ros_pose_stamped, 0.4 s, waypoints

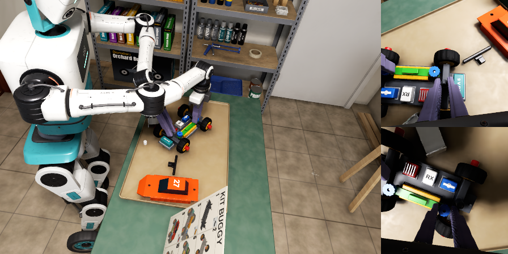R 572 -3 70, 0 0 -100, 54 84 0, 27. L 446 -83 74, 41 -29 -87, -58 -81 0, 15. Base. Camera 334 -836 901, 17 67 -72, 98 -15 9
right_pose: {position: {x: 0.5716, y: -0.0033, z: 0.0702}, orientation: {x: 0.283, y: 0.959, z: 0.001, w: 0.002}}
right_gripper: {position: 0.0269}
left_pose: {position: {x: 0.4458, y: -0.0831, z: 0.0735}, orientation: {x: 0.920, y: -0.294, z: 0.246, w: 0.078}}
left_gripper: {position: 0.0146}
base: {forward: 0.0000, left: 0.0000, turn_left: 0.000}

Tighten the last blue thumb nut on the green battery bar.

right_pose: {position: {x: 0.5716, y: -0.0033, z: 0.0702}, orientation: {x: 0.277, y: 0.961, z: 0.001, w: 0.002}}
right_gripper: {position: 0.0139}
left_pose: {position: {x: 0.4458, y: -0.0832, z: 0.0736}, orientation: {x: 0.920, y: -0.296, z: 0.246, w: 0.078}}
left_gripper: {position: 0.0001}
